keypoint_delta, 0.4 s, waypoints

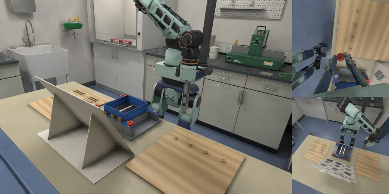R 184 369 774, 0 100 -2, -29 -2 -96, 29. Base. Camera 521, 1 40 92, 100 -3 0

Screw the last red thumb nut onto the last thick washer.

R446500554477500474519501527 B500500500
